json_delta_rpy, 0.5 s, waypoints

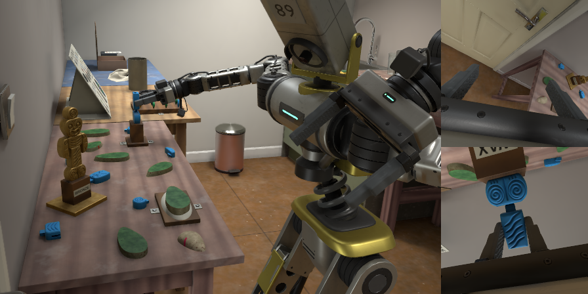R 368 -623 151, 96 -4 -27, 3 100 -1, 33. L 278 411 316, 72 -14 -68, 14 -93 34, 110. Base. Camera 569 849 514, -31 -89 -33, -95 31 4

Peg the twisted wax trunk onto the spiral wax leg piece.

{"right": {"position": {"x": 0.2, "y": 0.2, "z": -14.0}, "grip": 0.21}}
